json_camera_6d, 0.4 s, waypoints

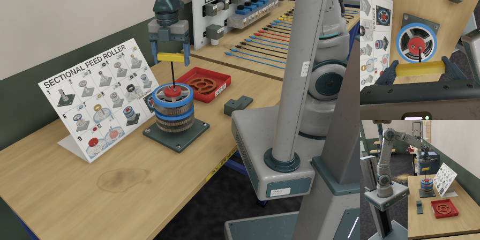R -26 -186 919, 8 80 59, 94 13 -30, 89. Base. Camera 682, -7 -80 -59
{"arm": {"position": [-0.026, -0.186, 0.919], "rotation": [0.321, -0.579, 0.749, 0.944, 0.132, -0.303], "gripper": 0.089}, "base": [0.000, 0.000, 0.000]}

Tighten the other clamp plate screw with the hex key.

{"arm": {"position": [-0.030, -0.197, 0.914], "rotation": [-0.363, -0.528, 0.768, 0.929, -0.273, 0.251], "gripper": 0.079}, "base": [0.000, 0.000, 0.000]}
